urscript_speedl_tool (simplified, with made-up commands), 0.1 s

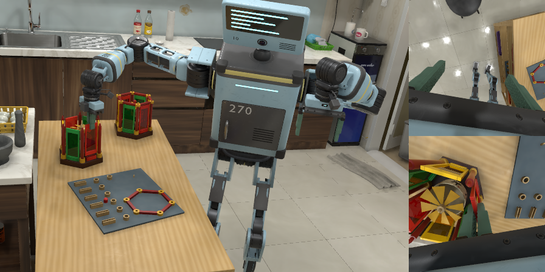R -393 838 1874, -1 100 0, 73 0 -68, 5. L 421 567 1380, 0 100 0, -99 0 15, 110. Base. Camera 1025, 5 41 91, 99 -11 0

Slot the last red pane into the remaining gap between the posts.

right: speedl(in_tool([0.001, 0.002, 0.005, 0.00, 0.00, 0.00]), a=5)
right: rq_move(255)
left: speedl(in_tool([0.000, 0.000, 0.000, 0.00, 0.00, 0.00]), a=5)
left: rq_move(0)
set_base([0.000, 0.000, 0.00])
